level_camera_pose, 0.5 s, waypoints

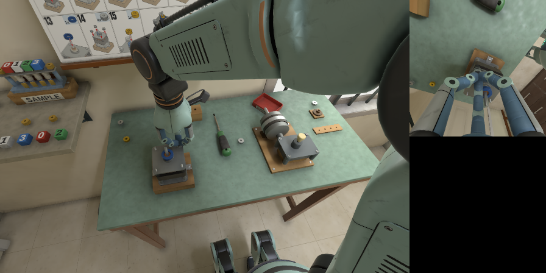R -74 430 299, 0 100 0, 7 0 -100, 0, tips 0 -6 147, 7 4 147, -6 5 147. Base. Camera 571, 0 81 59, 100 0 0
R482608325500600500507500400000t500500500i500500500m500500500 B500500500

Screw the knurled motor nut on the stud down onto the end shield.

R482608325500600500528500404000t500504498i495497497m505496497
